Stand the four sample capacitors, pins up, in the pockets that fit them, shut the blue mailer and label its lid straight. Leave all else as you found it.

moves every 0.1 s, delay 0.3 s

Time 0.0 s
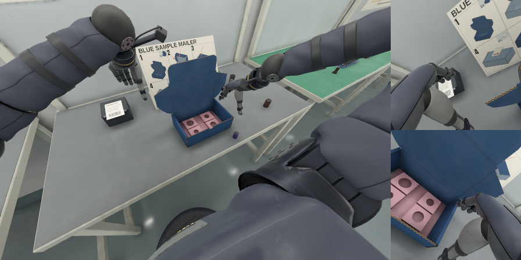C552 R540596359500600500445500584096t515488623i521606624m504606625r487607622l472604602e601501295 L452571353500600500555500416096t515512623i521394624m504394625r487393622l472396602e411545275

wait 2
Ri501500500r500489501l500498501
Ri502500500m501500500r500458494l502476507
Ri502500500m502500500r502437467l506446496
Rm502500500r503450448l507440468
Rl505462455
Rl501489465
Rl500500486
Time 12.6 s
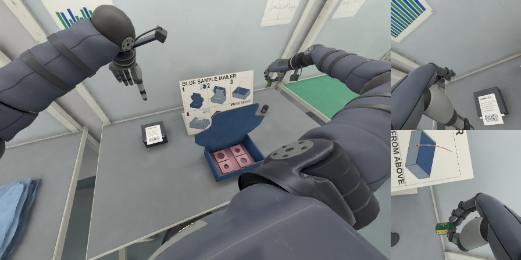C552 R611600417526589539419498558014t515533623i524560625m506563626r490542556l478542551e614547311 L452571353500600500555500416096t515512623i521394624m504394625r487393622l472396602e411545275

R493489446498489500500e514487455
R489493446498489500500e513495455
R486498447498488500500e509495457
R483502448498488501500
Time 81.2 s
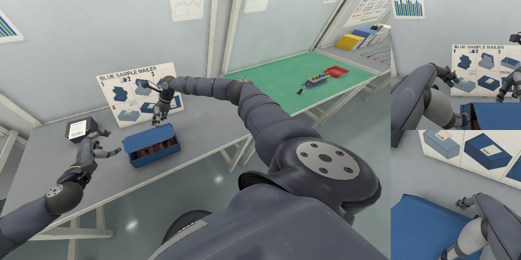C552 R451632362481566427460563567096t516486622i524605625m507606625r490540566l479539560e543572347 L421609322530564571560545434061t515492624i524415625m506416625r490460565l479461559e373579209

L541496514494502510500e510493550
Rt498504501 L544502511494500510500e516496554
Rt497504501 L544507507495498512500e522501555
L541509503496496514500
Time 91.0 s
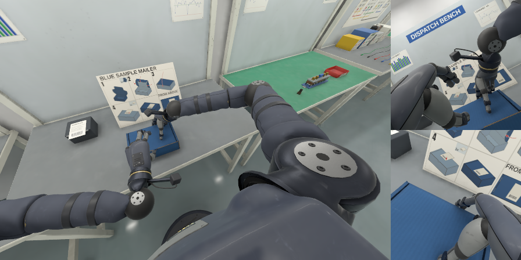C552 R453639358470592475453509588096t515489623i524605624m507606625r490540566l479539560e557574345 L458611319492566574528573438060t515491624i524416626m506416625r490460566l479461560e391582253

R497473511502500500500 L469506506499499501500e482487482
R504467512508499501500t500499500 L455509509499498502500i500505500m500505500e476485473
R515471509514499502500t501496500 L449511509498497502500t500490499i499504499m500504499r500500499l500500499e477484471
R525473509518499503500 L447511510498497502500t500499500i500501500m500501500r501500500l500499500e480484471
R530475509519499503500t501498500 L448512510498496503500e483486474
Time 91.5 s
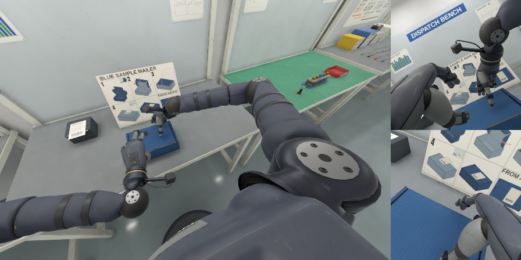C552 R452634360470592476454508588096t514492623i524606624m507606625r490540566l479539560e557570346 L452612321491567574527573437052t515487624i524419626m506419625r490460566l479461560e387579249

R530476508519499503500 L448513511498496503500r500500501e486489476
R527477507518499503500 L447513510498496503500e489491478
R525478507518499503500 L445512509498497502500l500501500e491490480
R523479507519500503500 L446512509498497502500e492492482
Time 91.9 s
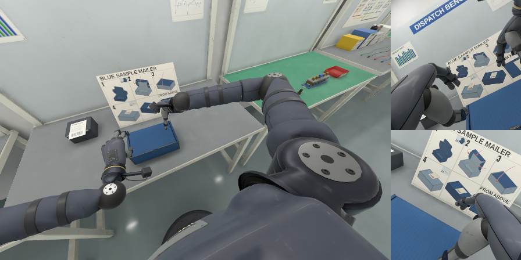C552 R461622365467595498452485587096t515488623i524606624m507606625r490540566l479539560e569566344 L430617325486568572528572437046t515483624i524422625m506422625r491460566l479461560e378573238

R521481507519500503500 L446511509499497502500e494494485
R519482507519499503500 L446510509499497502500e495494487
R518485506518499503500 L446510509499497502500e497496491
R517486505516499503500 L446510508499498502500
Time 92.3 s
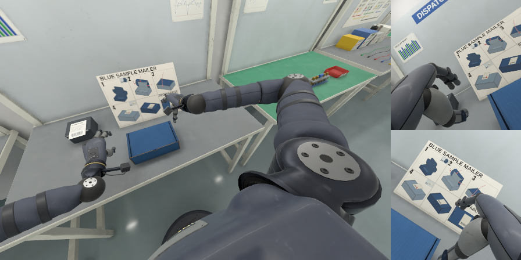C552 R472612369463590523453460579096t515488623i524606624m507606625r490540566l479539560e582565339 L407622330480570569528572436048t515485624i524421625m506422625r490460566l479461560e374569230

R516488505513499502500 L446510509499498502500
R514490504510499501500 L446509509499497501500
R508495503506500500500 L448509509499498501500e501502504
R503498502502500500500 L452509509499498501500e502502507
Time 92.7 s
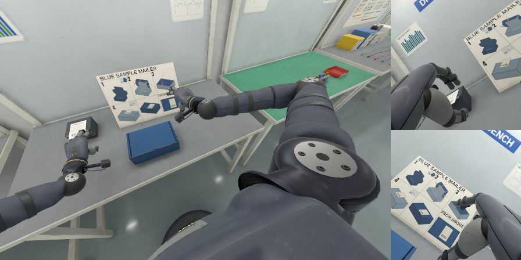C552 R480605372459579545454439565096t515488623i524606624m507606625r490540566l479539560e590565334 L384627334475570567528571436048t515485624i524421625m506422625r490460566l479461560e373568225

L463509510499498501500e504505510
R500500500 L475509508
L487504505500499501500
L496502501
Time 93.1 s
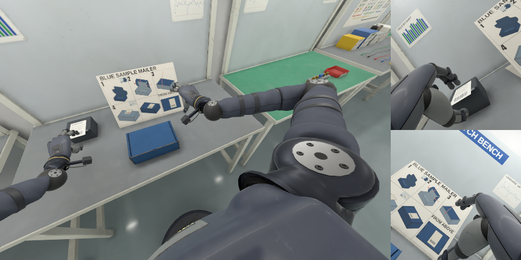C552 R484602374459574553454433558096t515488623i524606624m507606625r490540566l479539560e594565332 L362631338472571565529571436048t515485624i524421625m506422625r490460566l479461560e373569226

hold
hold
hold
hold
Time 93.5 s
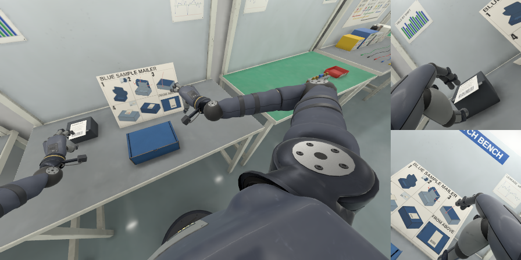C552 R484602374459574552454433558096t515488623i524606624m507606625r490540566l479539560e594565332 L355634340471571564530571436048t515485624i524421626m506422625r490460566l479461560e374572228

L501499501
hold
hold
hold
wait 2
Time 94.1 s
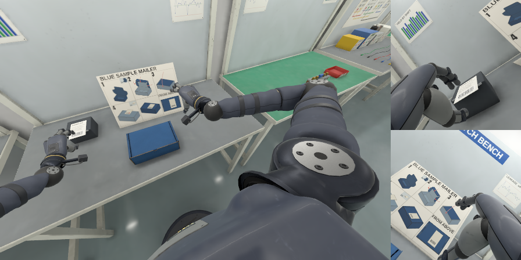C552 R484602374459574552454433558096t515488623i524606624m507606625r490540566l479539560e594565332 L355634341471571564530571436048t515485624i524421626m506422625r490460566l479461560e374572228

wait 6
L495505509t500495500i500505500m500505500
L489510518
L488511523t500495500i500505500m500505500
L490508521t500496500i500506500m500505500
L492504518t500496500i500506500m500505500e510506520
L493502514t500496500i500506500m500505500
